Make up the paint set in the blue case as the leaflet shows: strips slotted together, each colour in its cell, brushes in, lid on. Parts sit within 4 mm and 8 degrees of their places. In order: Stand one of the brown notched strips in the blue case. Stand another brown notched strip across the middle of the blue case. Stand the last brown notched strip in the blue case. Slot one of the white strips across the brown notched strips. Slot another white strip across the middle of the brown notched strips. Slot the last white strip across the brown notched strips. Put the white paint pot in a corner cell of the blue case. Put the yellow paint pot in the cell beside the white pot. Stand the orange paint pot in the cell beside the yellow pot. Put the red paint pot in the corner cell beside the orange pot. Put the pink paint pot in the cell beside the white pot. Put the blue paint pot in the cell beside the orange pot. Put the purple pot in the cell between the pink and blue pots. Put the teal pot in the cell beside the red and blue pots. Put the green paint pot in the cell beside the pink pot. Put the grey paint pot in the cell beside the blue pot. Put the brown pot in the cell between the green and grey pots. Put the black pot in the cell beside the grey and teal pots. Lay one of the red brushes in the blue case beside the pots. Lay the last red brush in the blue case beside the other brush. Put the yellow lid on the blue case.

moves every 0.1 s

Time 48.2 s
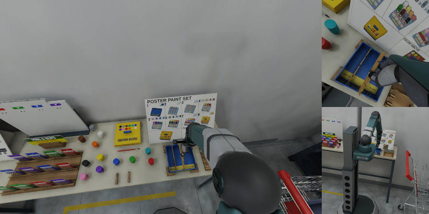C551 R533685312497579439505562579000t534554616i520545620m505540564e535561261 E583552

R499506500
R500503499
R500502498
R501503498498500500500
R500505500496500500500
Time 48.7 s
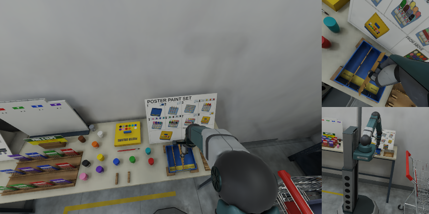C551 R533687312496578437505563578000t534554616i520545620m505540564e535562263 E583552

R500506502496500500500
R499507502497500500500
R499508501498500500500
R499509500
R499510500
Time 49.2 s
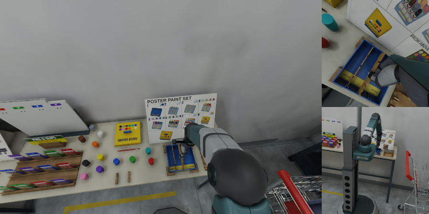C551 R532690313496576435504566575000t534553616i520544619m505540564e535566266 E583552

R499513499
R500514499
R500514498
hold
R501505499
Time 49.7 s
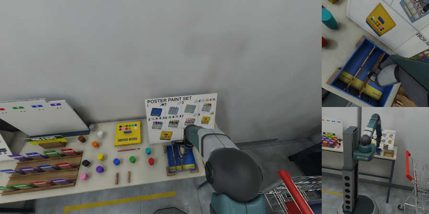C551 R532694312497575434504566575000t534553616i520544619m505540564e535568267 E583552

hold
hold
Rt497498503i500501500
Rt511492502i500502500
Rt511489503i500503500
Rt512488501i500504501
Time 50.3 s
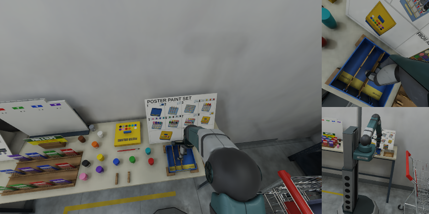C551 R532694312497575434504566575000t543547618i520546619m505540564e535569267 E583552

Rt509498498i500501500
Rt506504498i500499500
Rt500505500i500498500
Rt497503501
hold
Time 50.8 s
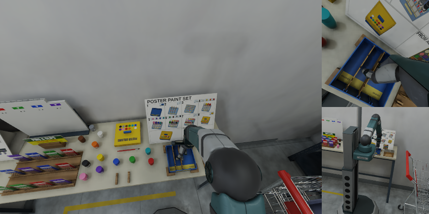C551 R532694312496575434504566575000t550547618i520546620m505540564e535569267 E583552

Rt498500501
Rt499500500
Rt499500500
hold
R502499500
R503496500
R503488500
